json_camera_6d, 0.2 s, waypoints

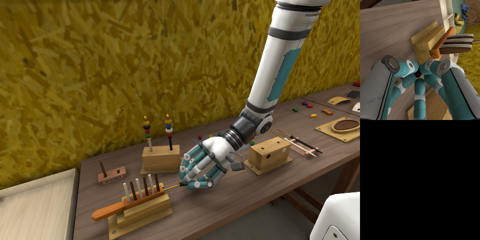R 21 164 491, -76 65 -4, -54 -58 61, 16, tips 0 -18 146, 13 -5 145, 9 12 145, -10 13 145, -14 -5 144. Base. Camera 424, -7 -88 -46
{"arm": {"position": [0.021, 0.164, 0.491], "rotation": [-0.374, -0.485, -0.790, -0.537, -0.582, 0.611], "gripper": 0.016, "thumb": [0.000, -0.018, 0.146], "index": [0.013, -0.005, 0.145], "middle": [0.009, 0.012, 0.145], "ring": [-0.010, 0.013, 0.145], "little": [-0.014, -0.005, 0.144]}, "base": [0.000, 0.000, 0.000]}

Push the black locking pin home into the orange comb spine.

{"arm": {"position": [0.014, 0.165, 0.488], "rotation": [-0.372, -0.487, -0.790, -0.537, -0.582, 0.611], "gripper": 0.022, "thumb": [0.000, -0.020, 0.147], "index": [0.011, -0.003, 0.147], "middle": [0.011, 0.014, 0.147], "ring": [-0.011, 0.016, 0.147], "little": [-0.018, -0.006, 0.147]}, "base": [0.000, 0.000, 0.000]}
